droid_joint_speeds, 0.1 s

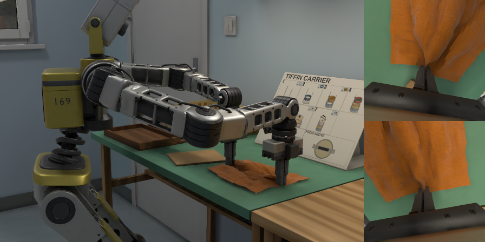R joints 68 46 -66 77 -105 93 -82, 519 -305 16, -1 2 -100, 94 33 0, 2. L joints 85 -4 -96 70 -93 82 10, 442 -93 15, 1 -2 -100, -90 -43 0, 2. Torso joints 333. Base. Camera -35 -1438 446, 23 95 -20, 97 -23 -1

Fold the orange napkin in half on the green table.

[0.26, -0.06, 0.05, -0.07, 0.08, 0.27, -0.05, 0.97, 0.21, 0.02, 0.16, -0.04, 0.17, 0.21, -0.28, 0.97, 0.001, 0.000, 0.000, 0.00]
